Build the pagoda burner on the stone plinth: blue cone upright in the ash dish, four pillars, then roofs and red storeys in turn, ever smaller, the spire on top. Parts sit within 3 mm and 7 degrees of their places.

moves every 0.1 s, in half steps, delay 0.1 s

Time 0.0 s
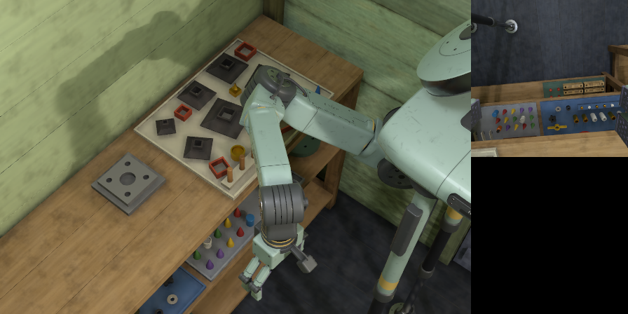C554 R518803402500600500429500430120e515770488

hold
R500494500
R500480500e500482500
R500464500e500464500
R500454500e500454500
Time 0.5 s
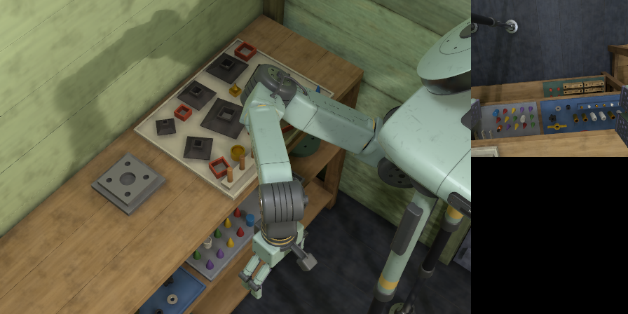C554 R518799402500600500429500430120e516767488

R500456500e500456500
R500466500e498460501
R500480500
hold
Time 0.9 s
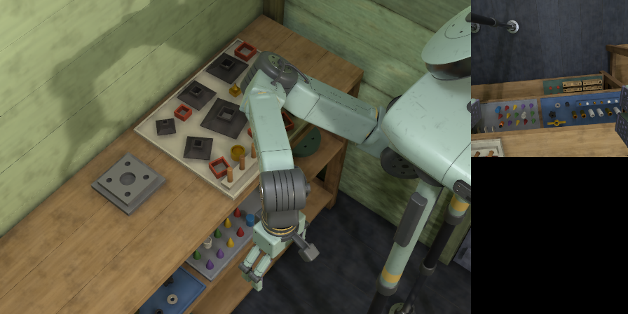C554 R518792402500600500429500430120e515759488

hold
hold
hold
hold
B501504500
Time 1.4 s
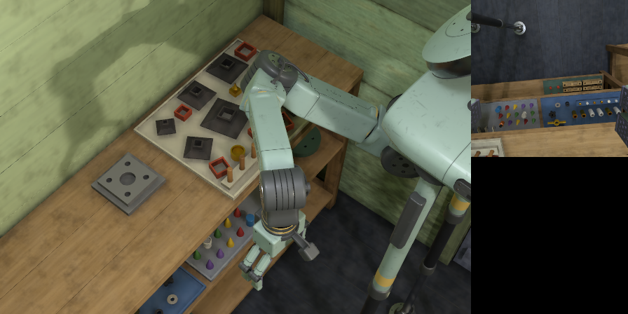C554 R518792402500600500429500430120e516759488

B502511500
B504520500
B506529500
B507534500
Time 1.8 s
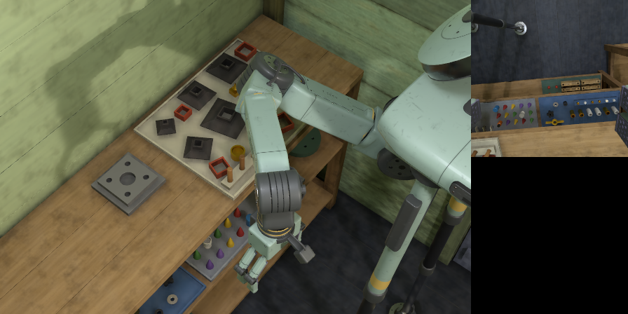C554 R513792399500600500429500430120e509759484

B507536500
B507536500
B507534500
B506527500
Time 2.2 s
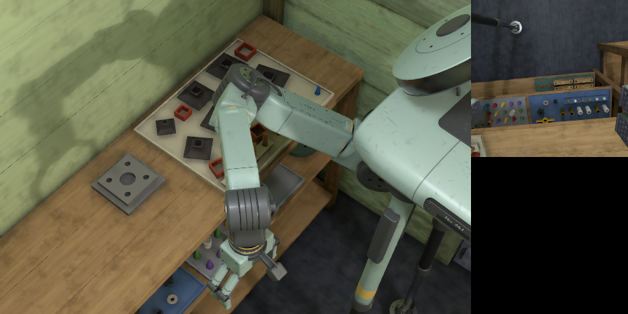C554 R500792390500600500429500430120e497759475

B504520500
B502510500
hold
hold
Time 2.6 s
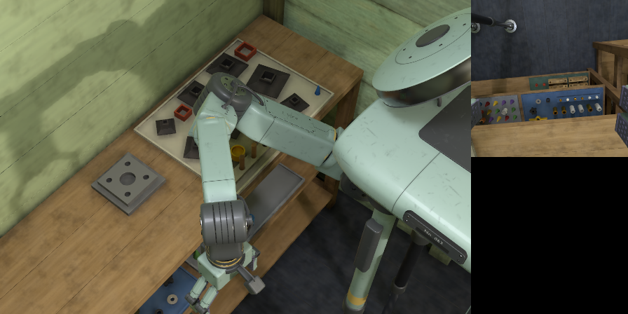C554 R494792386500600500429500430120e492759472

hold
hold
hold
hold
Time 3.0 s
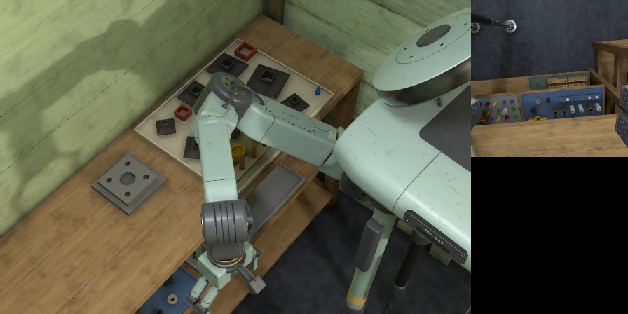C554 R494792387500600500429500430120e492759472

R500498503500500500460
R498496510500502500460
R495494522500506500460
R490504547500514500460
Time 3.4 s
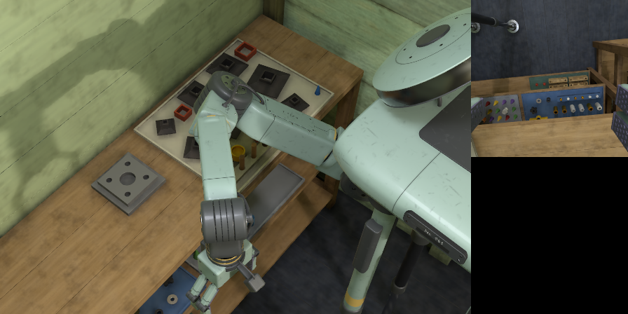C554 R494791389500600500427500431108e492759474

R484518571500524500460
R481530592500532500460
R482538602500536500468
R484540605502538499500
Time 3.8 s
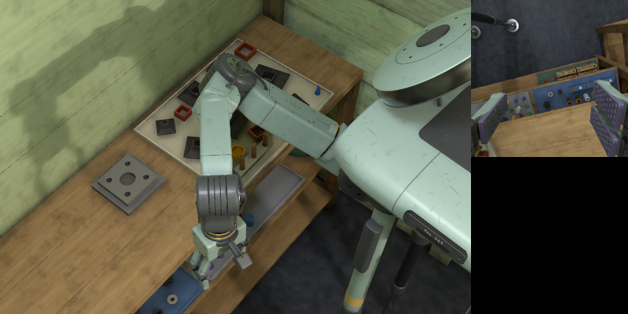C554 R490797406499600499415499448077e496762493

R484540605502538499500
R487540605502538499500
R491542607500538500500
R494542607500538500500
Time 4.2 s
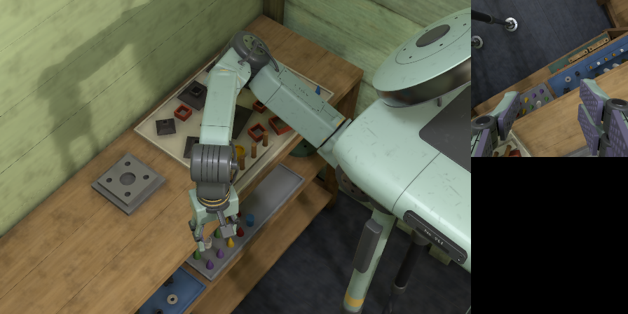C554 R487806428500600499404499473058e505768514

R496540606502536499500
R497540605502536499500
R501540607502538499500
R504540607502538499500e592518571
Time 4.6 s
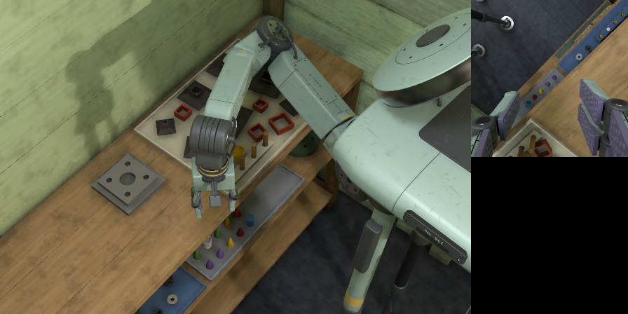C554 R487814451500600499400500500058e520775532

R507542607502538499500e606502563
R508540606503536500500e605508555
R511538603501536502500
R514540606500538500500
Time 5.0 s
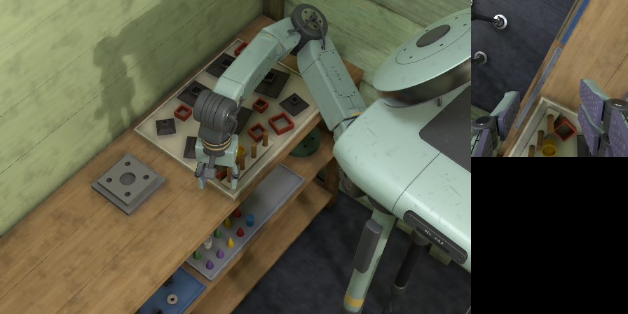C554 R489823473500600500404500527058e542778544

R517542606500538500500
R520542604502536499500
R521540605503538500500
R524540603503538500500
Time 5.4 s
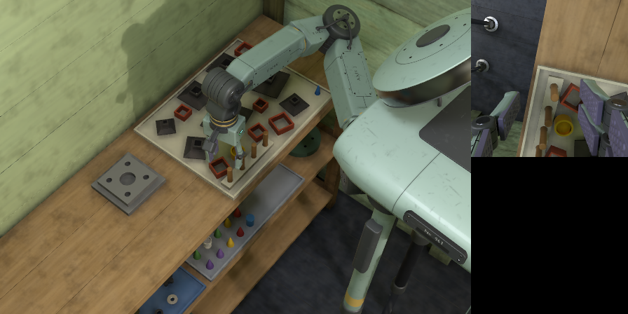C554 R493831495500600499414500552058e562786551

R526540601502538499500
R525538591500534500500
R522536581501528502500
R520532564503518500500
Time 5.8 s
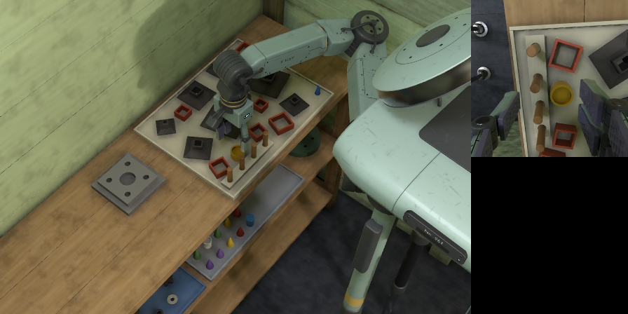C554 R498840515499600499430500571058e580792552

R515528542502508499500
R509524526
R503516513
hold
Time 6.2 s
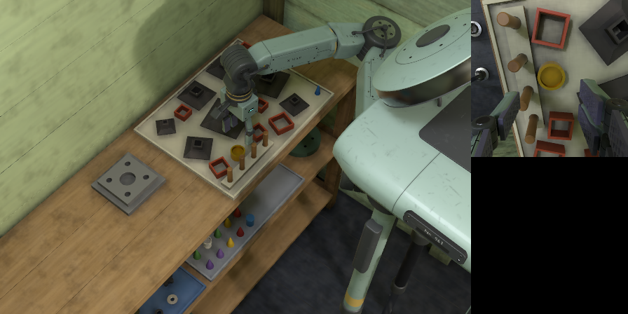C554 R500845521500600500433500574058e585795551

R500502500
hold
hold
R496508498
R495520497
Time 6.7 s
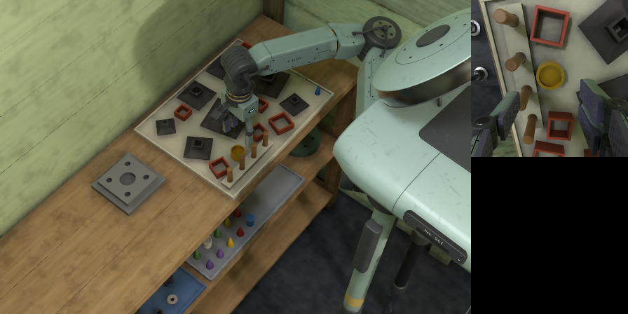C554 R500845521500600500433500574058e585795551

R495536497
R497548497
R497552497
R499548498
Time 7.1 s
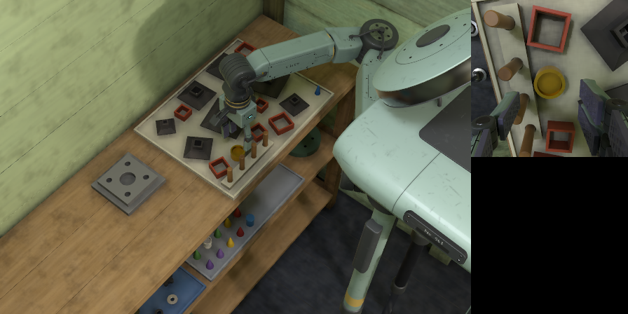C554 R499853521500600500433500574058e584799552

R499540498
R500532500501500502478
R500524500
R500514500
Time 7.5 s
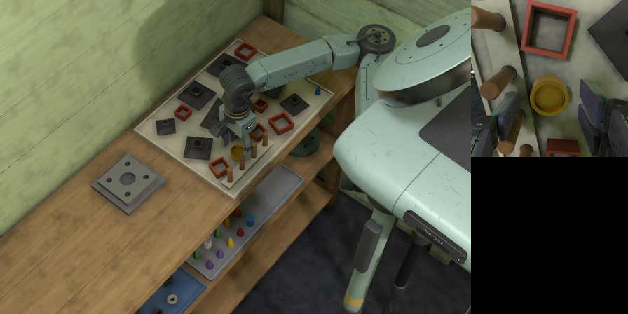C554 R499861520500600500433500574057e584803552

R500506500
hold
hold
R500500500500500500490
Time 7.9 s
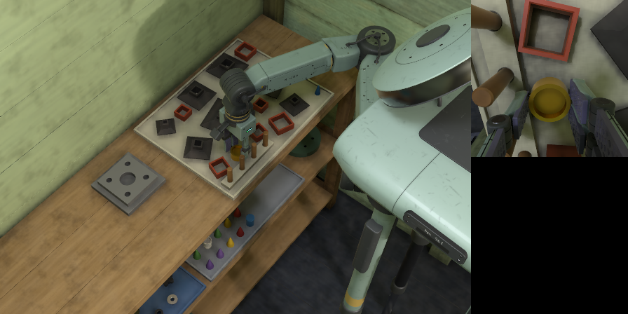C554 R499863520500600500433500574039e584803552

R500500500500500500490
R500500500500500500490
hold
R500494500
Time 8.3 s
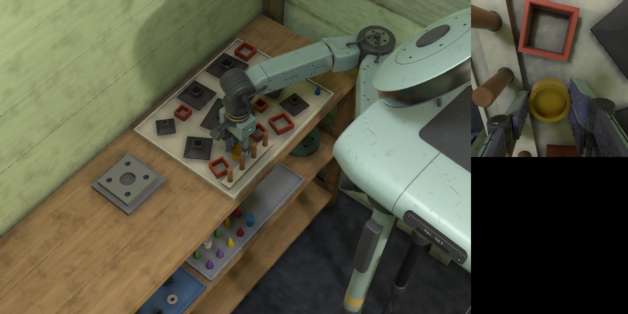C554 R499863520500600500433500574039e584803552

R500484500
R500462500
R500440500e497478500
R487426498
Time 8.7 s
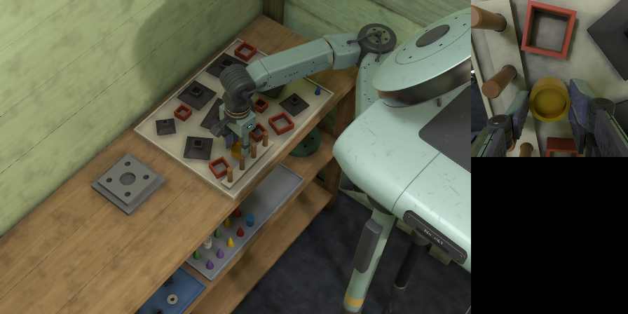C554 R499856520499600500433499574039e584800552

R464426489500498500500
R436442481500496500500
R413472474500494500500
R400496472500494500500
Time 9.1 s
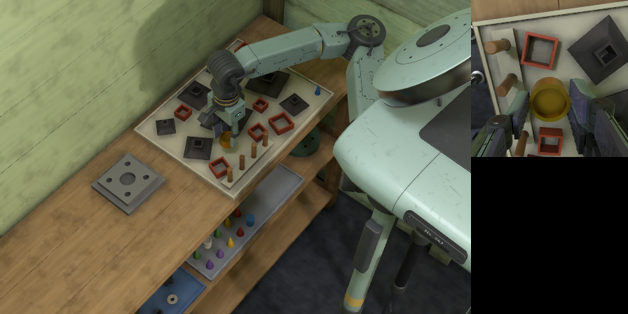C554 R487844517500600500431500572039e570793552

R398504469500494500500
R398502469
R396502470500496503500
R397504472500494503500
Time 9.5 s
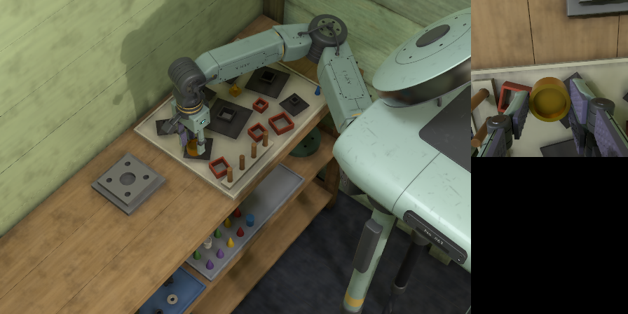C554 R466845511500600500428501570039e547792549

R399504470501494502500
R399504470501494502500
R399504470501494502500
R404504474
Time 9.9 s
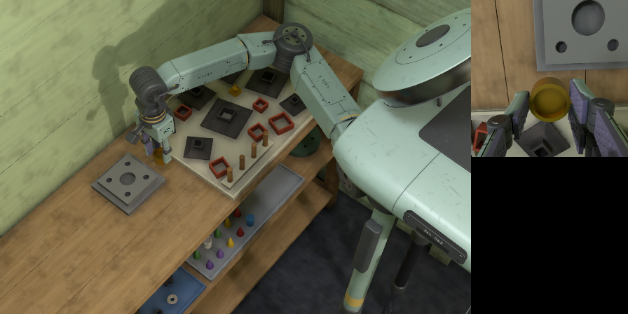C554 R444846504501600500425501566039e526792541

R414506476500496503500
R431508480501496504500
R449512486
R465512493501498502500
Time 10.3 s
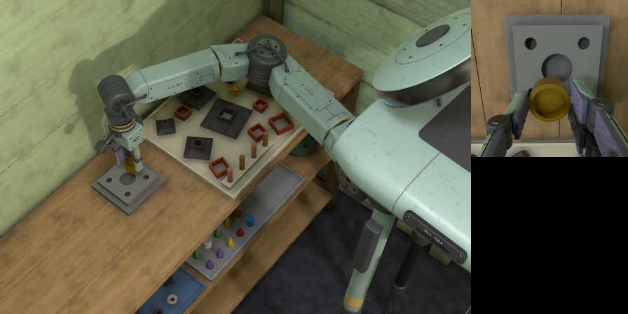C554 R429847500500600500424500565039e514793532

R482512497
R492510499
hold
R500500500
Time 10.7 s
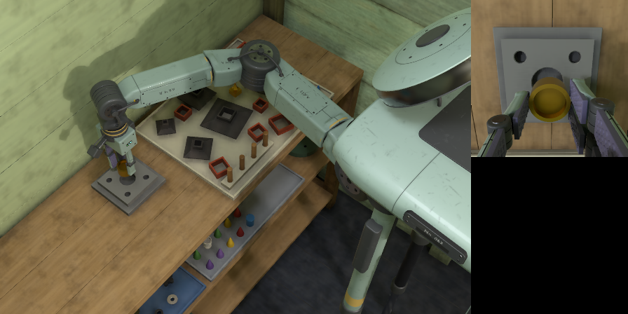C554 R427850499500600500423500564039e512794530

hold
hold
R502508499
R500518497
R502526496
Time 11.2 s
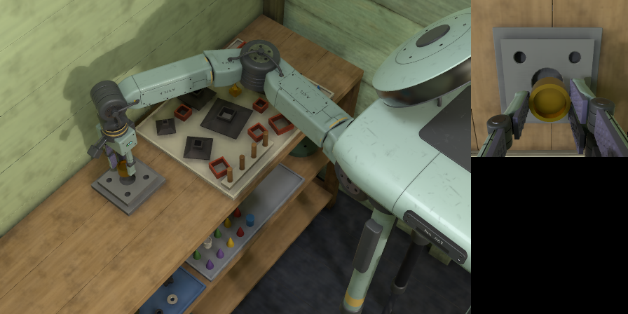C554 R427851499500600500423500564039e512795531

R502530496
R500526497
R500520500
R500516500
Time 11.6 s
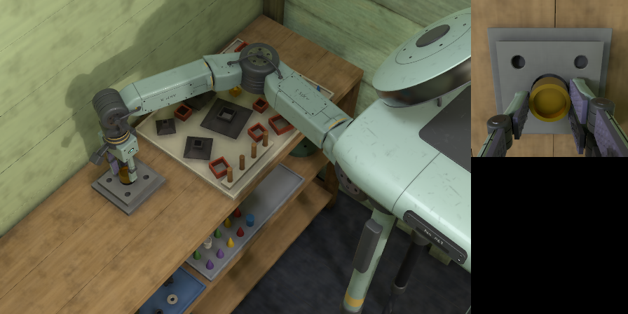C554 R427856499500600500423500564039e512797531

R500516500e501514502
R500514500e501516502
R500510500
R500504500
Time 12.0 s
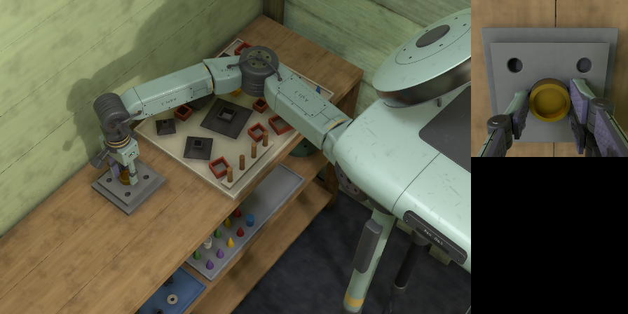C554 R427860499500600500423500564039e512800531

hold
hold
R500500500500500500512
hold
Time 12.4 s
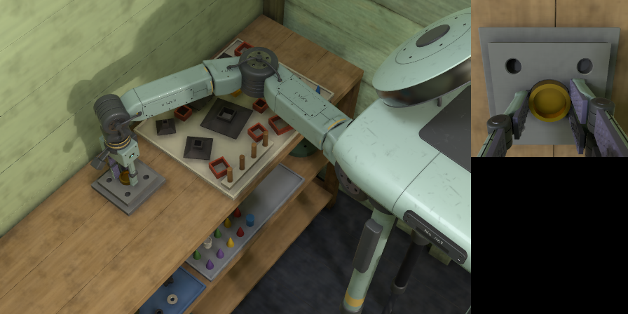C554 R427860499500600500423500564040e512800531

hold
hold
R500498500
R502488499
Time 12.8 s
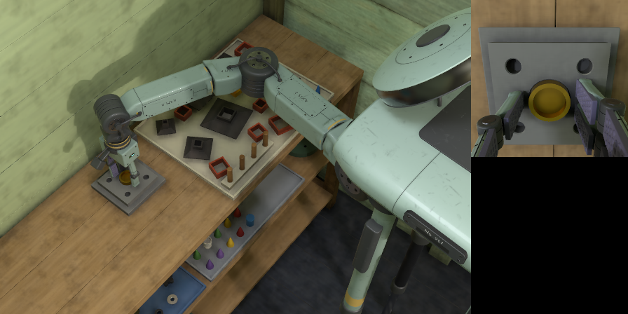C554 R427860499500600500423500564051e512800531

R504476502
R523470515
R546470529500500500480
R572478544
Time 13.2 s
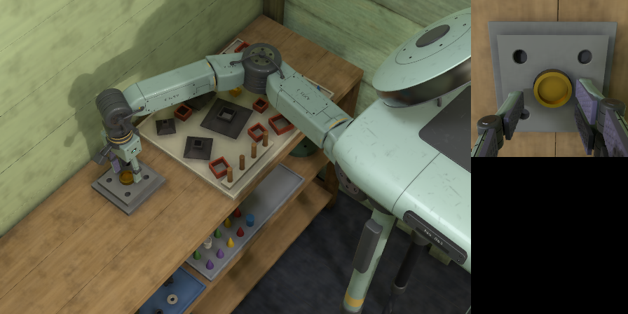C554 R432855501499600500423499564050e516797534

R588490551500500500500
R595496556
R596496557
R596496557
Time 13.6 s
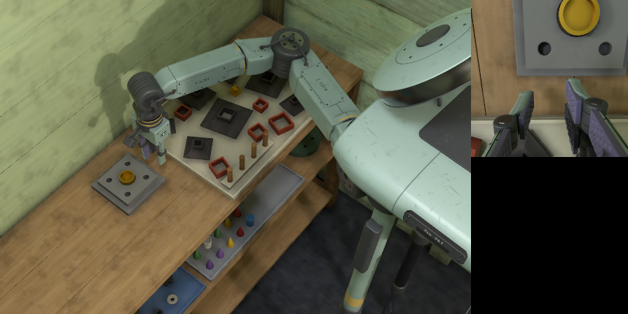C554 R451853513499600501423499564031e536796546

R598498556
R600498559
R600496559e607508522
R596496557
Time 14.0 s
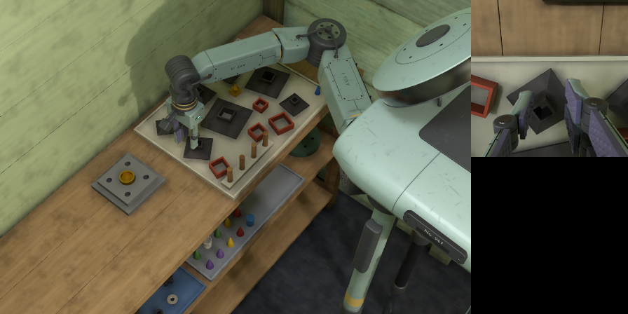C554 R471852525499600500423499564031e558796552

R597496559
R595496559
R596496557
R596498557
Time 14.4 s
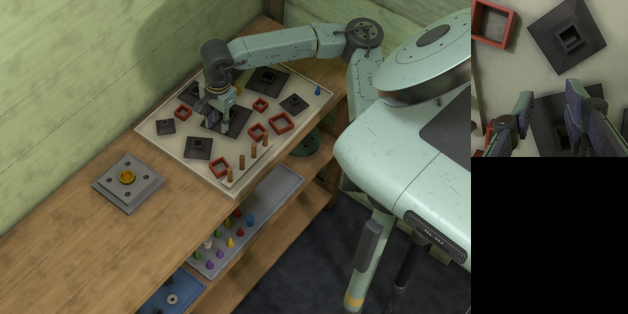C554 R491851537499600500423499564031e581797552

R596498557
R596496557
R598496556
R596496557
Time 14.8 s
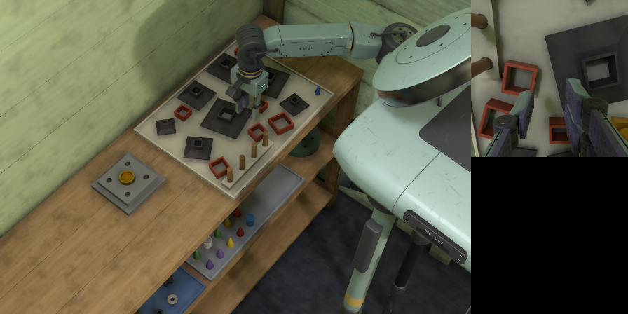C554 R512851549499600500423499564031e602798547

R596496557e581508463
R596496557e578508460
R596496557e570506459
R595496556e564506458
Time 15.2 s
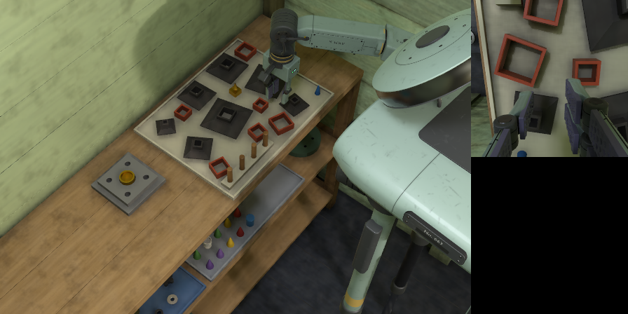C554 R532850561499600500423499564031e619799538

R595498556
R587498552
R577500547
R564506538
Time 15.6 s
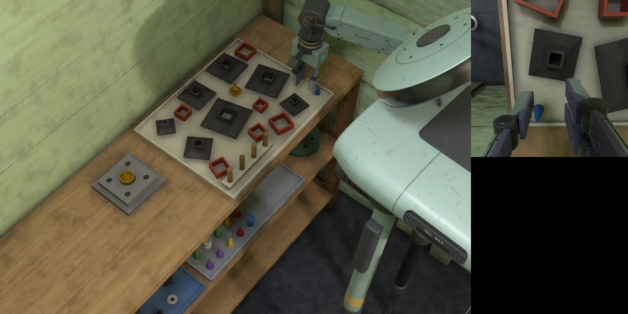C554 R550849572499600500423499564031e630801530

R546510526
R526512515
R512510508
R503508503
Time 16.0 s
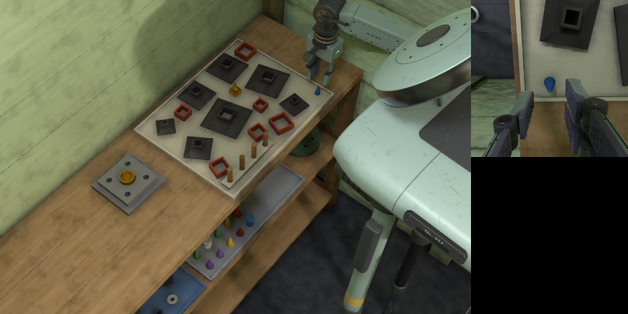C554 R557852576499600500423500564031e633802528

hold
hold
hold
R500510500
R500522500
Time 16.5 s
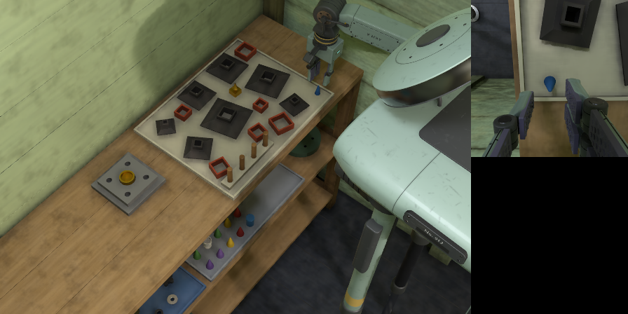C554 R557852576500600500423500564031e633802528

R500534500
R500540500
R500540500
R500536500
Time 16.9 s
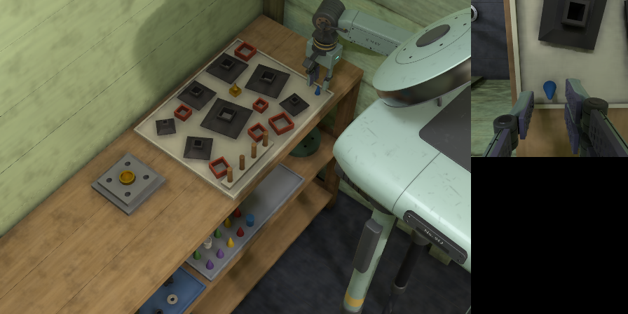C554 R557860576500600500423500564031e633806527

R500524500
R502516499
hold
R500502500
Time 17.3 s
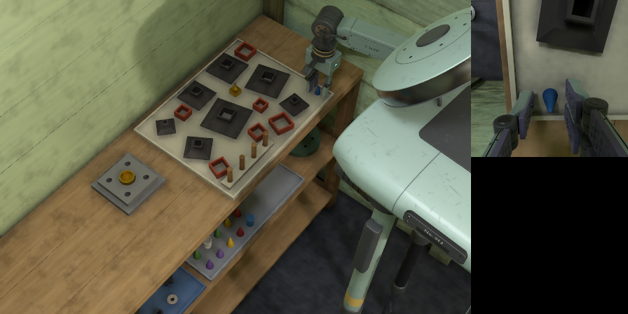C554 R557864576500600500423500564031e633808527

hold
R500500500500500500478
hold
hold
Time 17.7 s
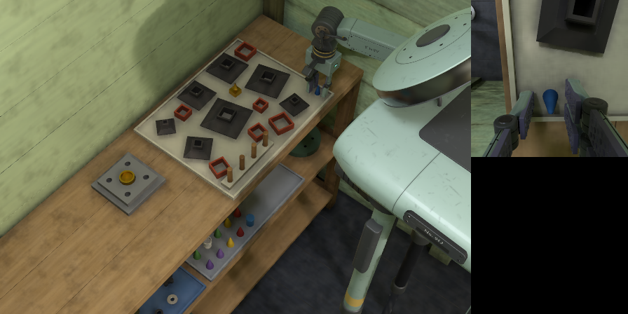C554 R557864576500600500423500564025e633808527

hold
hold
hold
R500494500500500500497
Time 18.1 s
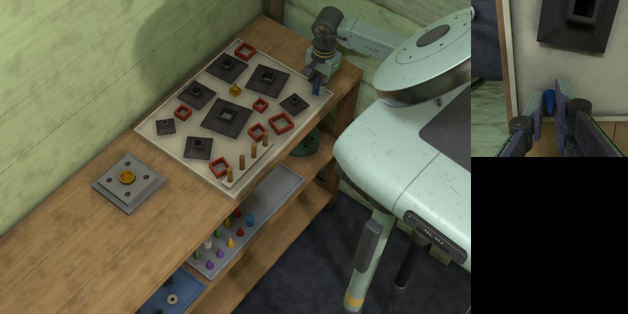C554 R557864576500600500423500564010e633808527

R500482500
R490464495
R474448485
R449450470
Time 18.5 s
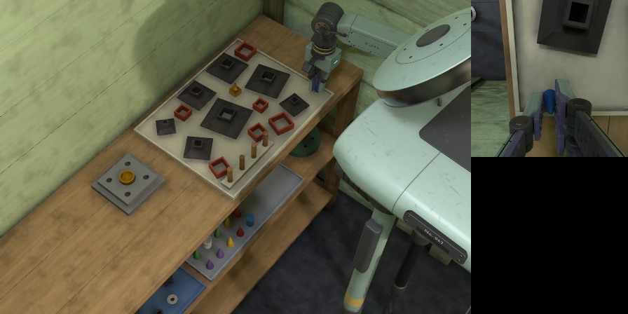C554 R555858574500600500423499564010e632804528

R423470455e460488536
R408488444e448498544
R403496441
R404496443
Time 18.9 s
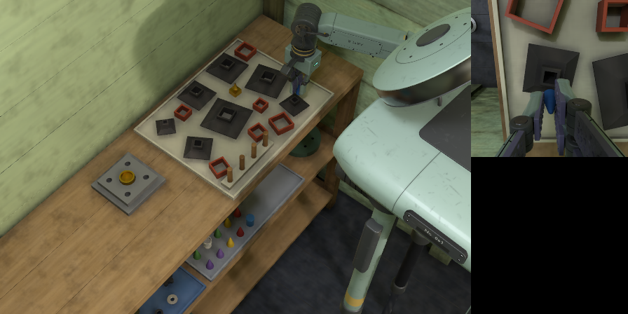C554 R537853564500600500423500564010e623802536

R401498442
R401498442
R404498443
R403496441
